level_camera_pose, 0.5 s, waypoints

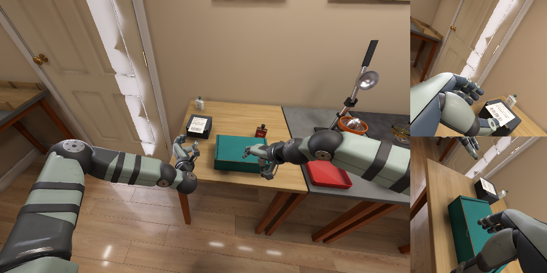R 177 513 369, -2 100 3, -51 -4 86, 81, tips 13 -9 104, 18 86 105, 3 89 105, -10 89 102. L -61 487 471, 46 18 87, 88 1 -47, 44, tips 13 -11 104, 18 -67 105, 4 -68 105, -11 -68 102. Base. Head 7 45. Camera 662, 0 71 71, 100 0 0
R544628342498600503449496586081t500500500i500500500m500500500r500500500 L485622368546518587588501453044t500500500i500500500m500500500r500500500 B500500500 E500500

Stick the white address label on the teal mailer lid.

Ri500501500 L481632380555510583576452456044m500501500
